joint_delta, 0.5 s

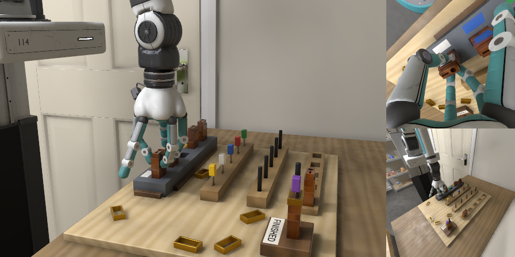R joints -3 37 129 3 16 -7, 437 24 79, -2 1 -100, 99 13 -2, 16, tips 0 -19 146, 96 -31 142, 8 12 146, -8 12 146, -95 -31 144. Torso joints 809. Base. Camera 853 -639 343, -44 86 -25, 89 46 -1

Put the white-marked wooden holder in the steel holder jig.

R500453506494540507520t500492500i513496490m507509500r493509500l490496492
